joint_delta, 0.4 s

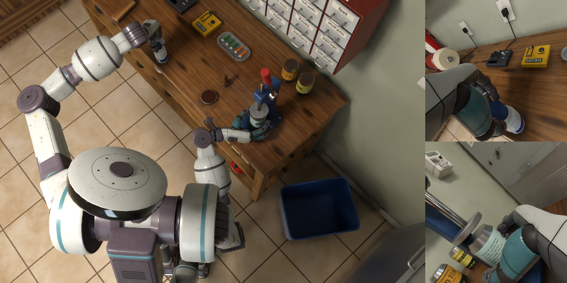R joints 28 8 -16 127 102 99 -36, 564 -362 854, 78 -60 -18, -61 -79 0, 76, tips 21 10 154, 30 106 155, 6 108 154. L joints 111 35 -76 93 50 -76 58, 882 91 911, 0 -1 -100, -100 0 0, 46, tips 22 -26 153, 30 -91 154, 6 -93 154. Torso joints 357. Camera -45 -301 2307, 32 8 -94, 6 -100 -6

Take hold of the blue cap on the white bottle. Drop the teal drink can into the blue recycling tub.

R500500500501500500499492t500503500i500494500m500494500 L500500500500500500500493t500496500i500504500m500505500
